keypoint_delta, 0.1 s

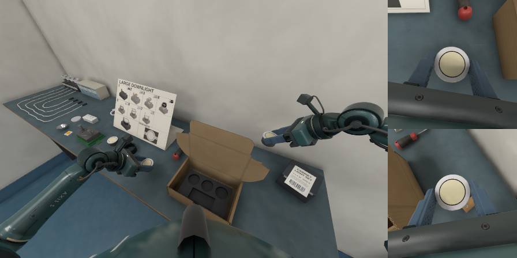R 277 340 344, -43 76 49, 75 0 66, 53. L -201 491 337, 46 76 46, 70 1 -72, 53. Base. Head 0 41. Camera 1374, 0 66 75, 100 0 0

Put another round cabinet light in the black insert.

R500500500504500503497500497 L540474490502499490517499491 E500499
